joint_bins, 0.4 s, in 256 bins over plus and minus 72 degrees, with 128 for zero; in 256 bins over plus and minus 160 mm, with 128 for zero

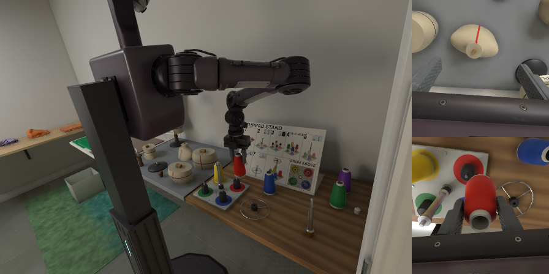R joints 79 44 -108 116 -70 -18 -32, 359 -155 183, 0 0 -100, 21 -98 0, 46. L joints 119 70 -132 98 -74 7 115, 447 423 291, 0 0 -100, 0 100 0, 110. Torso joints 869. Base. Camera -304 -656 645, 64 67 -37, 68 -72 -14

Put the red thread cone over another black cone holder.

123 116 128 117 129 126 135 92 128 128 128 128 128 128 128 255 128 128 128 128
